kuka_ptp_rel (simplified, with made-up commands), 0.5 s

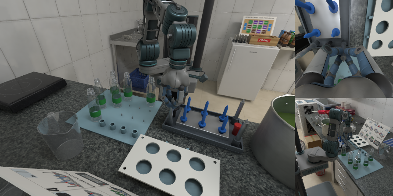R joints 39 -78 16 102 0 62 87, 482 127 138, 0 -1 -100, 66 -75 0, 9, tips 0 -16 157, 14 0 158, 0 13 157, -14 0 158. Torso joints 577. Base. Camera 980 218 484, -78 -32 -55, -38 92 1

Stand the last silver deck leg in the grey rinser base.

PTP_REL {A1 0.13, A2 -0.13, A3 1.12, A4 1.11, A5 -0.03, A6 -2.23, A7 0.02}
GRIP(0.0)
